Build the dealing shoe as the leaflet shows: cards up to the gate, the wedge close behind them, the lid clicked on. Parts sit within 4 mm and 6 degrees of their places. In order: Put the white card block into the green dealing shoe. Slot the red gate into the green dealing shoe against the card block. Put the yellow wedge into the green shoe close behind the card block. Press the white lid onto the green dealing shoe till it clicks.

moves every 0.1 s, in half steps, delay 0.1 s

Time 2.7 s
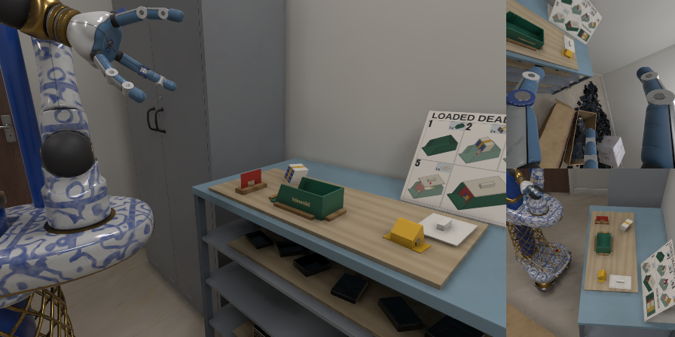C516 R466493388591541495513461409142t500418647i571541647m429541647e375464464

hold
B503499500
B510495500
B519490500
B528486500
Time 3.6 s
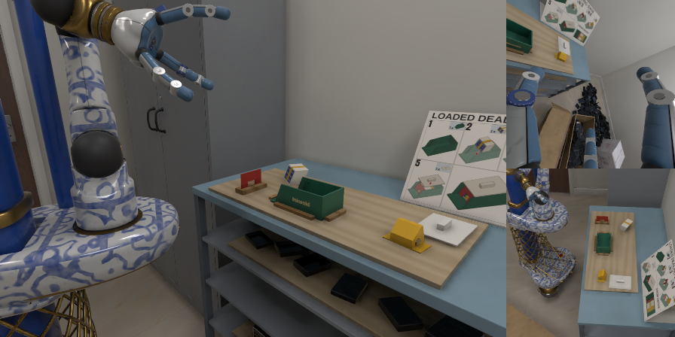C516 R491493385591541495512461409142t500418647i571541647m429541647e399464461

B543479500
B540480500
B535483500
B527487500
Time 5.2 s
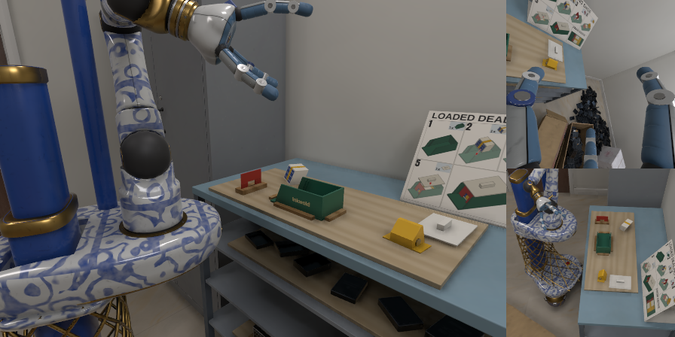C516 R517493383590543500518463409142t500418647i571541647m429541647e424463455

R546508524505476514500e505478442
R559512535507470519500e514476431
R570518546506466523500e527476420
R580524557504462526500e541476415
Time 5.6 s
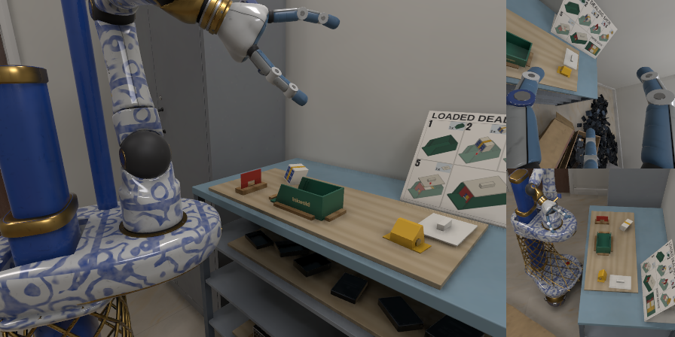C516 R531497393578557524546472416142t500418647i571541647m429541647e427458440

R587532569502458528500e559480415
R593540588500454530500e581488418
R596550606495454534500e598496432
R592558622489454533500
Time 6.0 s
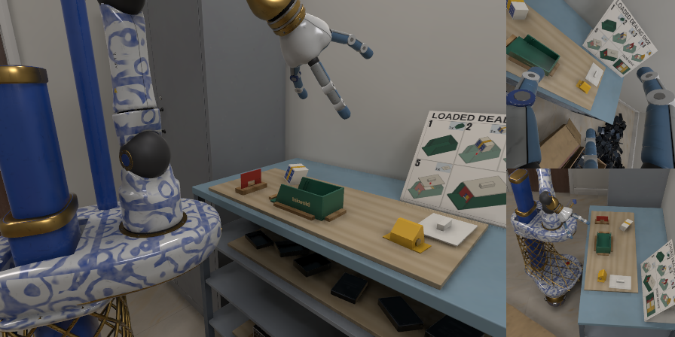C516 R548505410554572543573485434142t500418647i571541647m429541647e444455422

R589568642485452531500
R577576659484452529500e631528499
R562582670480456526500e628538531
R547588682476458522500e620548556
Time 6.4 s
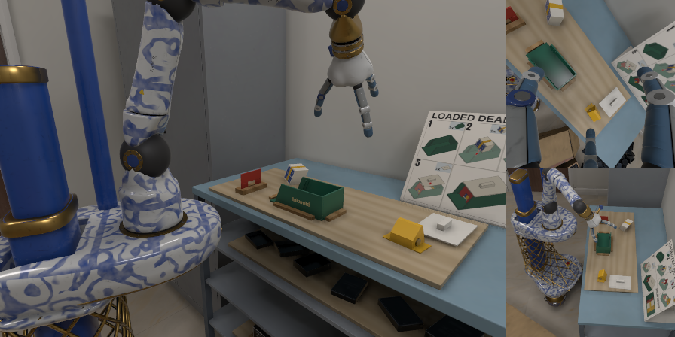C516 R565522444519587545594498465142t500418647i571541647m429541647e472461421

R529592689472458518500e608556575
R509592685473462514500e587560589
R491590678475466508500
R478586669476470504500
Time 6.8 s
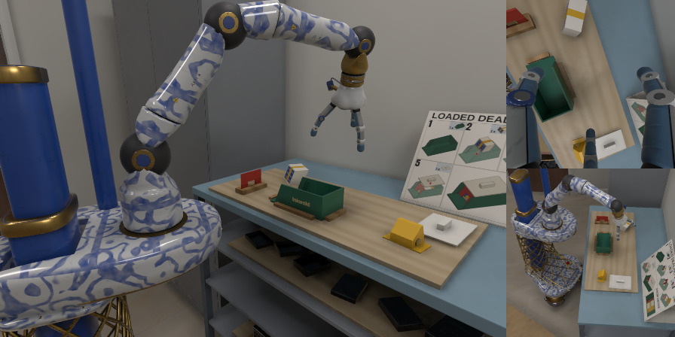C516 R567543483496596529600506494142t500418647i571541647m429541647e493474440

R465580652476472502500
R459572631480476498500
R459562611484480497500
R461550589488484497500
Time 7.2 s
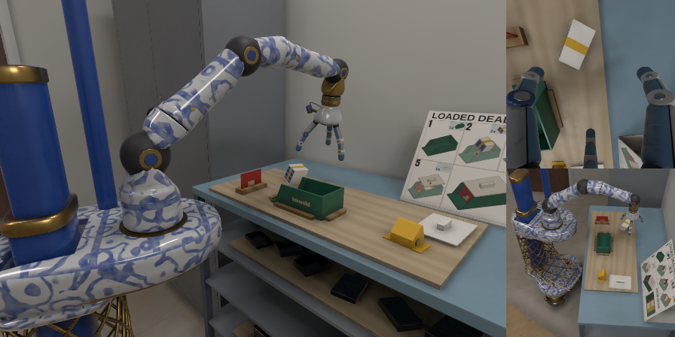C516 R559559512491599511599507511142t500418647i571541647m429541647e498488460

R469538564492490497500
R479524538494494498500
R491510517
hold
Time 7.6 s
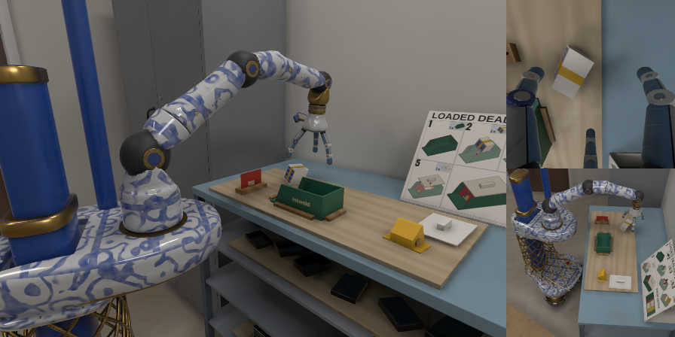C516 R554565522492600506598507516142t500418647i571541647m429541647e497493467

hold
hold
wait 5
Rt500502499i495497500m505497500
Ri480488506m520488506
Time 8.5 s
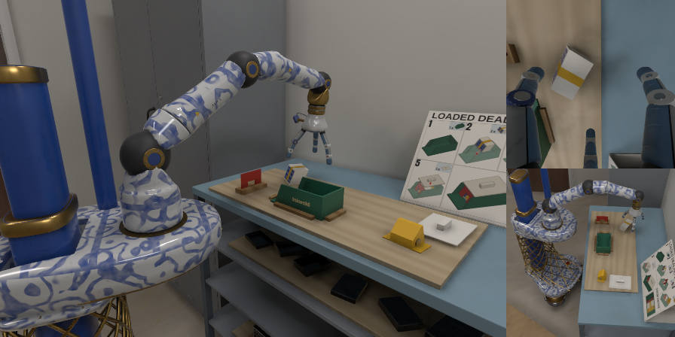C516 R554565522492600506598507516142t500418647i571541647m429541647e497492467

Rt500503500i477487506m523487506
Rt500506501i477487504m523487504
Rt500507501i477487501m523487501
Rt500506501i477487499m523487499
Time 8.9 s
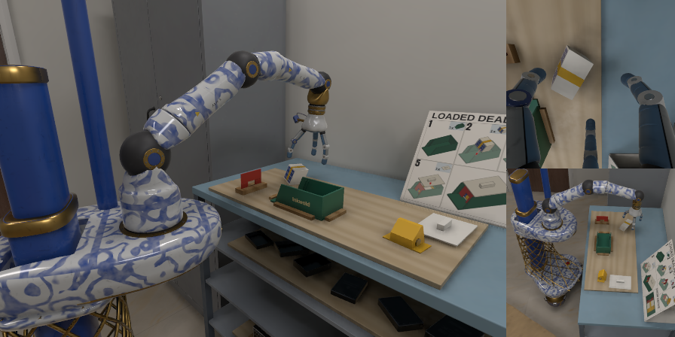C516 R554565522492600506598507516105t500424647i546526652m454526652e497492467

Rt500508500i478487497m522487497
Rt500509499i479488495m521488495
Ri483490495m517490495
Ri490494497m510494497
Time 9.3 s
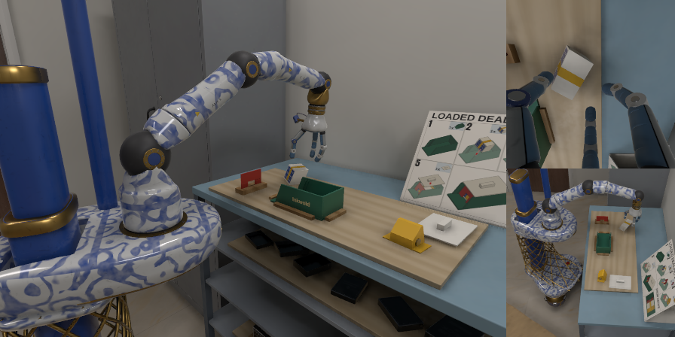C516 R554565522492600506598507516057t500435647i519511649m481511649e497492467

Rt500501500
hold
hold
R494514500498500504500
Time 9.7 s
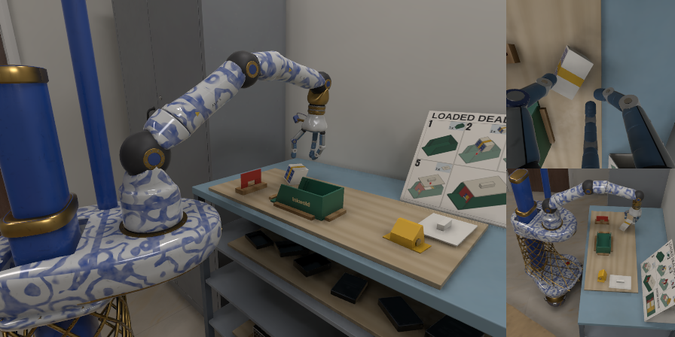C516 R554565522492600506598507516045t500437646i512507647m488507647e497492467

R488532499493502507500
R482548501489502513500
R478554498489500515500
R478544496491500509500
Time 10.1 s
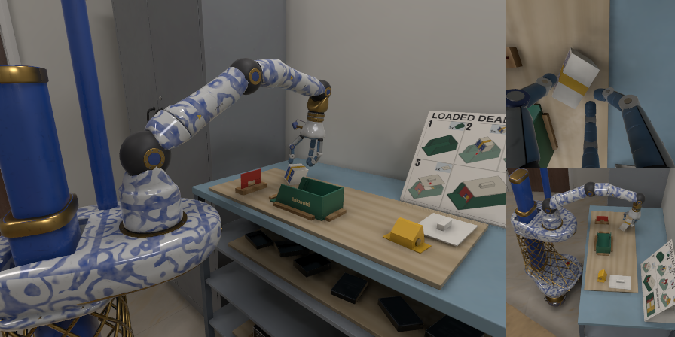C516 R551574522484599500598516515045t500437647i512507647m488507647e499499470

R482530497496500504500
R490514499
R496504498
hold
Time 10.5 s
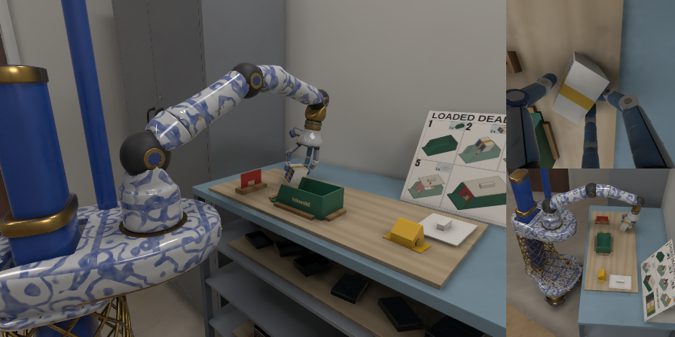C516 R548578521482598498597518514045t500437647i512507647m488507647e499499471

R500498500
Rt500515500
Rt500526500
hold
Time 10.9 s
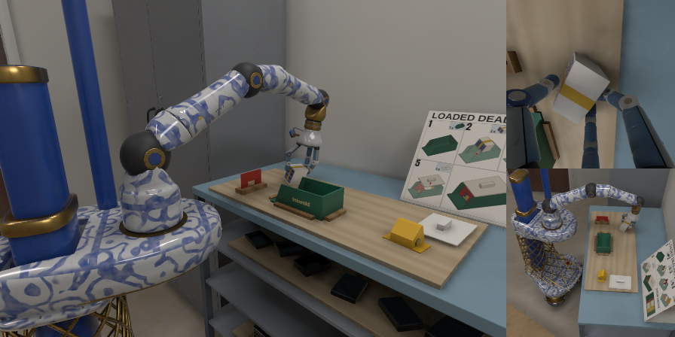C516 R548578521482598498597518514037t500448647i512507647m488507647e499499471

Rt500521499
Rt500529496i499496499m501496499
Rt500532493i499493498m501493498
Rt500535490i499488496m502488496
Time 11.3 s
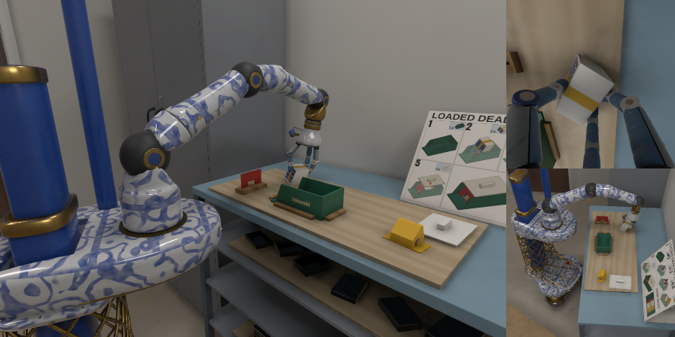C516 R547578521482598498597518514037t500456648i512513648m488513648e499499471

Rt500535488i499482494m502482494
Rt500536487i497479492m503479492
hold
hold
hold
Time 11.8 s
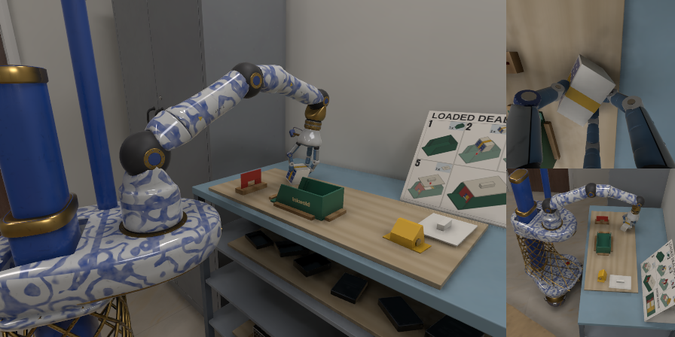C516 R548578521481598498597519514036t500457648i512513647m488513647e499499471

R502494498
R502484500
R502472500500502498500
R500456500500506500500t500509498i500489500m501489500
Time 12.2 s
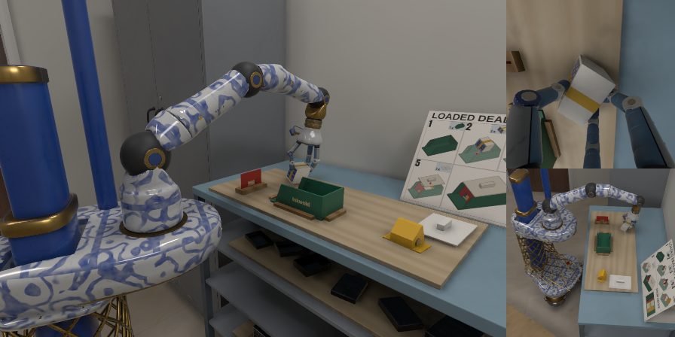C516 R548575521482598498597518514036t500457648i512513646m488513646e499498471

R500430496502510500500t500513496i499484499m501484499
R499410488502516498500t500518494i498479498m502479498
R497418460500526498500t500526493i496478496m503478496
R500440430500534500500t500535489i496478493m504478493
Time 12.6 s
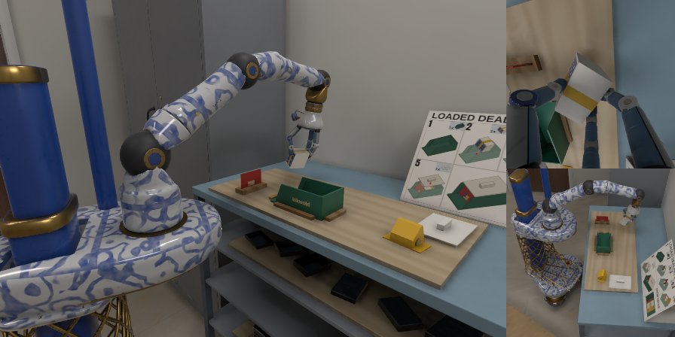C516 R548559517483599501599517501035t500452647i512508649m488508649e495490466

R502466408502536500500t500537489i496479491m503480491
R500486398502538500500
R499496394502538500500
R501498394502538500500
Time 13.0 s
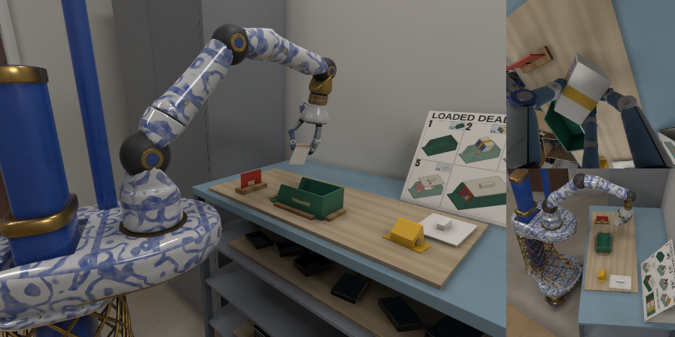C516 R548555493486599509594516470035t500452647i512508648m488508648e488475453

R499498394502536502500
R499498396504536502500
R501498396504538502500
R501498396502538504500
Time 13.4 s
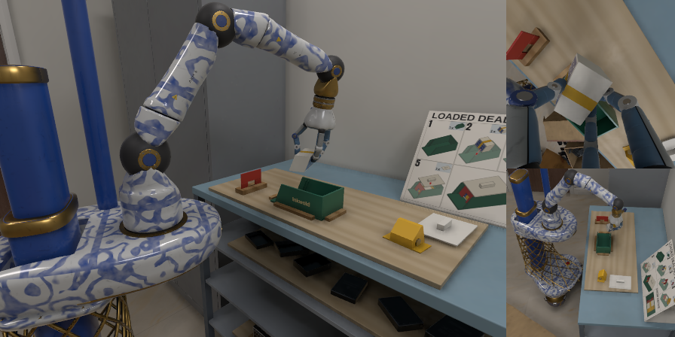C516 R548555473488598515583518448035t500452647i512508648m488508648e482467441

R500500400502536504500
R500504408502532504500
R499512436502524504500
R501518468502514502500
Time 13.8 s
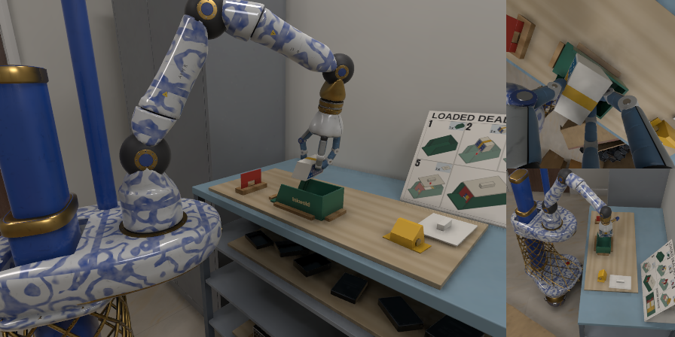C516 R548556454489597520568522430035t500452647i512508648m488508648e480465434

R501512488500506502500
hold
hold
hold
hold
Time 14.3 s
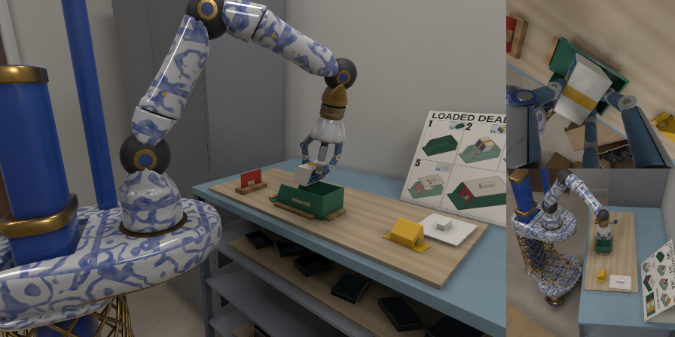C516 R548558453489597520566522428035t500452647i512508648m488508648e481465434

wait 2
R500506498500500498500
R500512496500500494500
R500512498
R498510500
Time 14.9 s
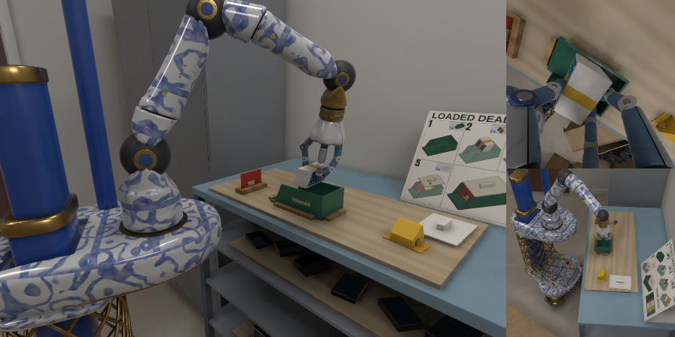C516 R548560453491598520567520428035t500452647i512508648m488508648e480465434

R498508498
R496506498
R496506502498500502500
R498510506496500504500
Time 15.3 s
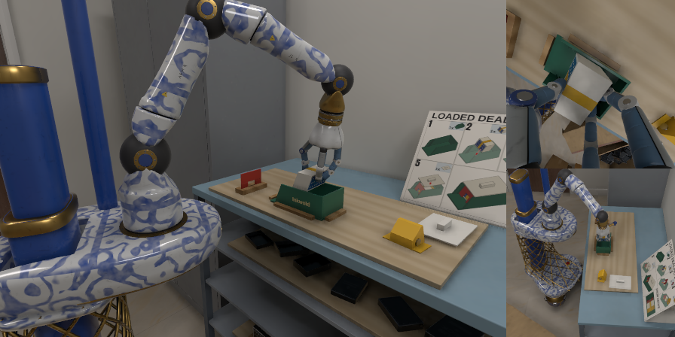C516 R547562453491598519567520428035t500452647i512508648m488508648e481465434

R497518508498500504500
R493526509498500504500
R489534511
R489540515498500502500
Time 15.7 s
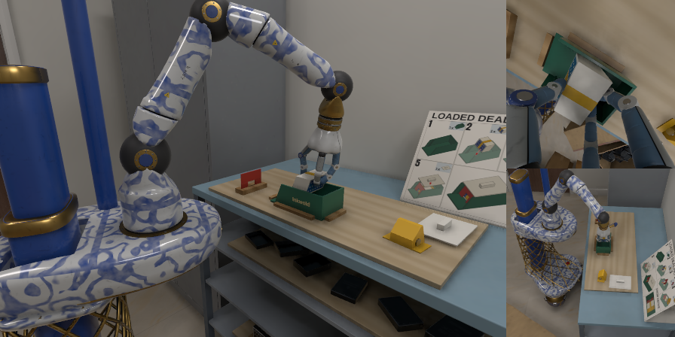C516 R546567454489598517566520428035t500452647i512508648m488508648e483467436

R489538515
R489532513
R489522509
R493514507
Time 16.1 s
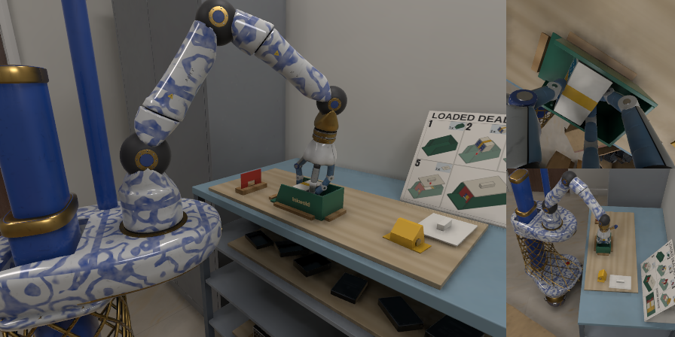C516 R544576457488598516566520428035t500452647i512508648m488508648e485468438

R496506504
hold
hold
Rt500513498i504502500m496502500
Rt500475498i507504500m493504500
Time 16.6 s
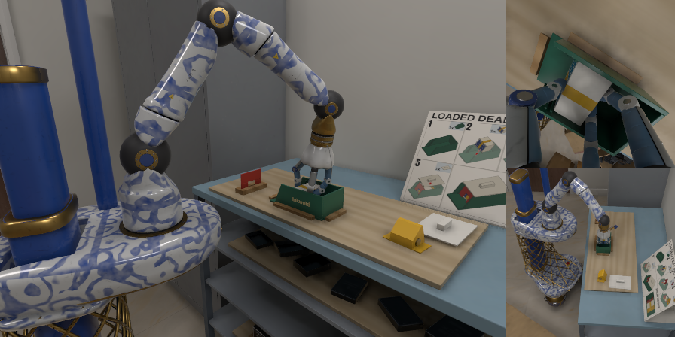C516 R543577458488598516566520428035t500452647i512508648m488508647e485468438

Rt500468495i510504500m490505500
R500500500t500468494i510502500m490502500
Rt500486498i506500501m491501501
Rt500503503i505498503m490499503
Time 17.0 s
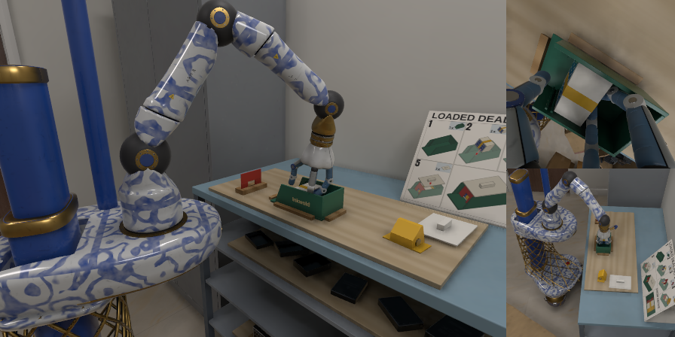C516 R543577458488598516566520428061t500421643i515511647m486511646e485468439

Rt500509504i505496503m489497504
Rt500509503i503494503m492495504
Ri502493502m494495503
Ri499495501m498496502
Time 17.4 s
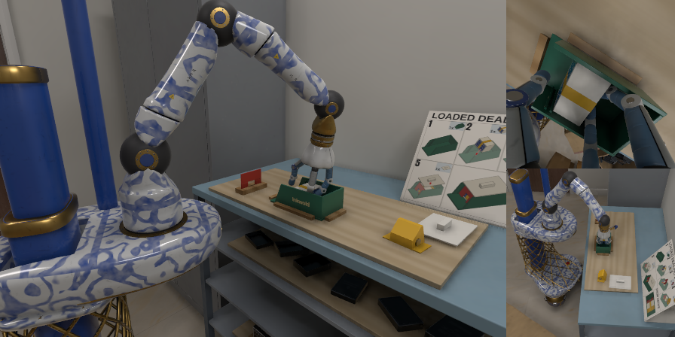C516 R544577458488598516566520428058t500429647i518508650m481509649e485468438

hold
Ri497503497m505502497
Rt500510500i501504496m501504496
R504490496t500517499
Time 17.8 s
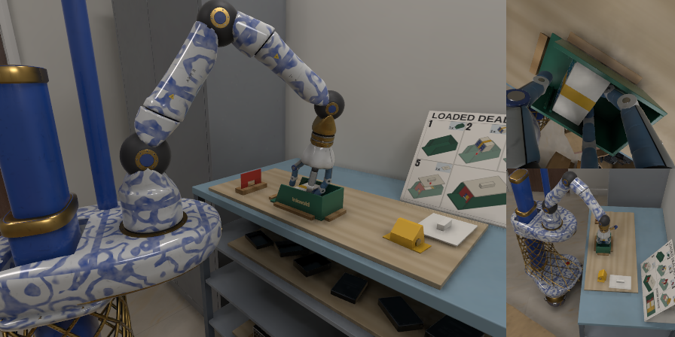C516 R543577458488598516566520428055t500430647i516508649m483508649e485468439

R511476489t500519499
R516452481t500516500
R513436483500500498500t500512500
R483448511503494490500t500512500
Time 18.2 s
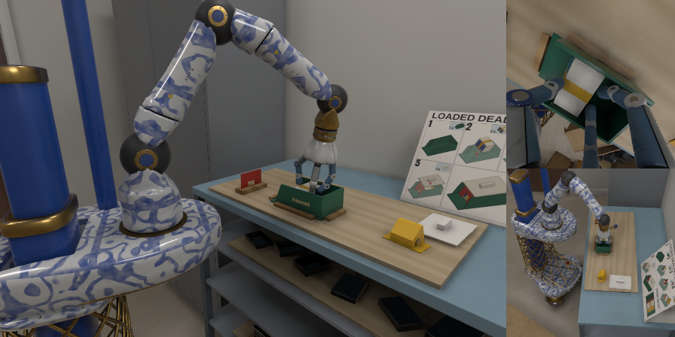C516 R546569455489598516566520428044t500452647i518511647m481511647e483466436

R450470544506488480500t500512500
R431486563506486474500t500512500
R427494564506484474500t500512500
R427496564506484474500t500512500
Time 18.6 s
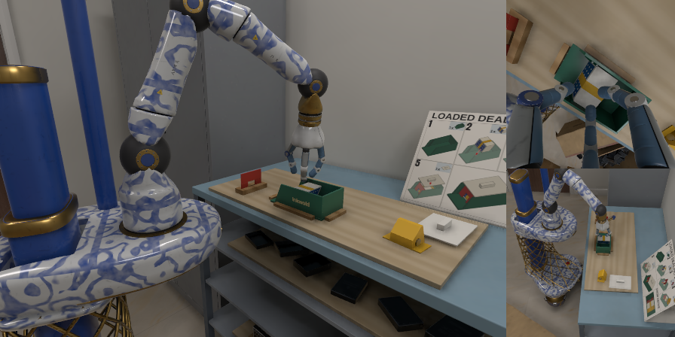C516 R533563467504598520576510436033t500469647i519511647m481511647e465459434

R426496566506486474500t500503499i495497498m506497498
R426496566506486474500t500512494i482490489m518489490
R426498566504484474500t500502500i500500499m500499500
R426498566502484472500t500509498i494496497m506496497
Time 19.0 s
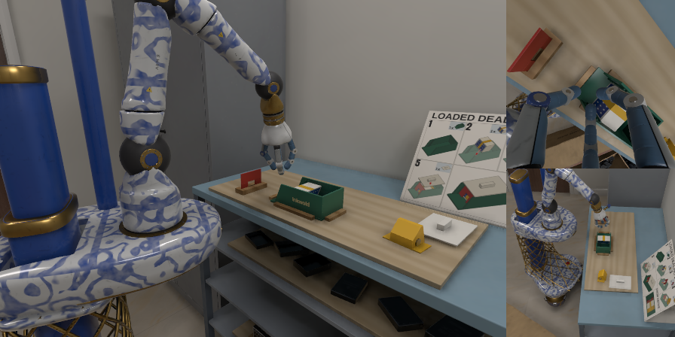C516 R520563480519595525583498444011t500479644i509505642m491505642e450455430

R429498564502486472500t500513495i489494493m511494493
R431502561500488474500t500498502i508505504m492505503
R437506555500488476500
R459512539501492484500i512508506
